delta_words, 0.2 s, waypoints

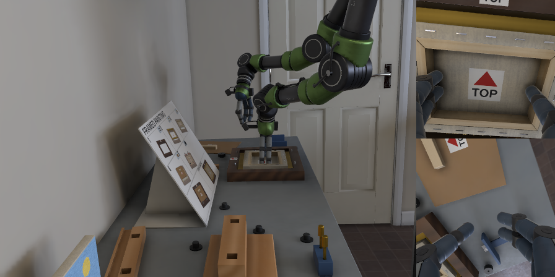R 131 358 1714, 1 100 0, 49 0 87, 32, tips 0 -25 145, 12 24 147, -12 24 146. L 176 442 1425, -6 100 0, 12 1 99, 115, tips 0 65 147, 12 -66 147, -12 -66 147. Base. Camera 476, -1 24 97, 100 6 0

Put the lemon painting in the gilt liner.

R down 1 tipaway 0 close 1t500502500i500499500m500499500 L left 1 down 5 near 1 tipaway 0 open 11t500533483i500473488m500471487 B500500500
